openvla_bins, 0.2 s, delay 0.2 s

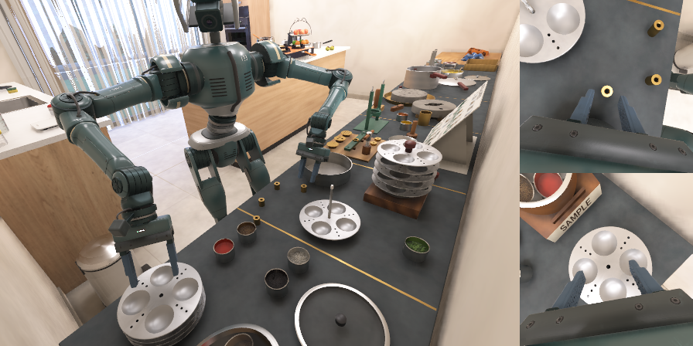R -230 223 558, 19 98 8, -96 21 -21, 76. L 174 16 954, -20 96 21, -76 -29 58, 42. Base. Camera 1350, -7 -85 -52

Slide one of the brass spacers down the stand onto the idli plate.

128 128 128 128 128 128 176 122 140 128 128 128 128 97 128 128 128
